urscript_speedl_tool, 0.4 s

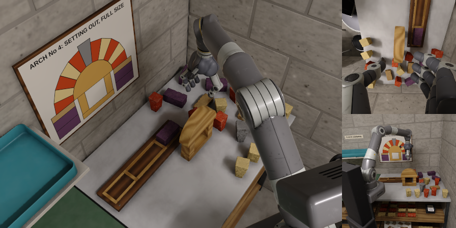R 116 972 935, -1 100 0, -78 0 62, 64, tips 0 -44 176, 30 43 178, 0 43 178, -30 43 178. Base. Camera 1376, 0 77 64, 100 1 0

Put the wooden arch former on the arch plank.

speedl(in_tool([-0.001, -0.001, 0.018, 0.00, 0.00, 0.00]), a=5)
rq_move(148)
set_thumb([0.000, 0.000, 0.000])
set_index([0.000, 0.000, 0.000])
set_middle([0.000, 0.000, 0.000])
set_ring([0.000, 0.000, 0.000])
set_base([0.000, 0.000, 0.000])
